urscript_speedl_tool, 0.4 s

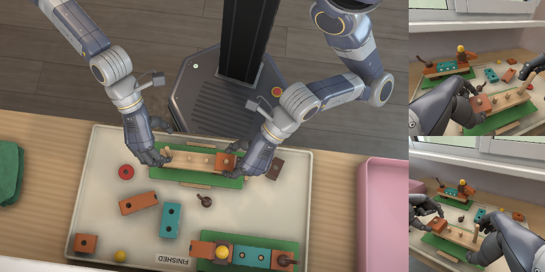R -86 913 253, 50 86 -5, -10 0 -100, 57, tips 15 11 124, 21 82 126, 4 82 126, -13 83 122, -27 85 109. L 62 942 218, -58 81 7, 13 1 99, 25, tips 15 -19 124, 15 -73 125, 7 -45 63, -10 -43 56, -22 -41 51. Base. Camera 1053, 0 96 29, 100 0 0

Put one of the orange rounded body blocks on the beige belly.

speedl(in_tool([0.000, 0.000, 0.000, 0.00, 0.00, 0.00]), a=5) # right
rq_move(104) # right
set_thumb([0.000, 0.000, 0.000]) # right
set_index([0.000, 0.000, 0.000]) # right
set_middle([0.000, 0.000, 0.000]) # right
set_ring([0.000, 0.000, 0.000]) # right
set_little([0.000, 0.000, 0.000]) # right
speedl(in_tool([-0.003, -0.001, 0.003, 0.00, 0.00, 0.00]), a=5) # left
rq_move(170) # left
set_thumb([0.000, 0.030, 0.003]) # left
set_index([-0.002, -0.030, 0.003]) # left
set_middle([0.000, 0.000, 0.000]) # left
set_ring([0.000, 0.003, 0.000]) # left
set_little([0.000, 0.000, 0.000]) # left
set_base([0.000, 0.000, 0.000])
